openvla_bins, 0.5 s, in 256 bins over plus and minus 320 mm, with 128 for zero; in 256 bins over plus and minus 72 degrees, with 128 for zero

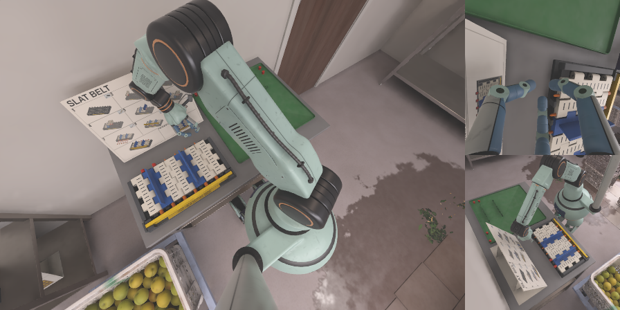R -184 -114 711, 40 46 79, 19 81 -56, 26, tips 0 -21 147, 18 10 147, -18 11 147. Base. Head -34 68. Camera 1481, 0 -38 -92

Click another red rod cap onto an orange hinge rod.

166 94 142 158 140 142 47 128 128 128 128 128 128 128 128 128 128 128 128 128 128
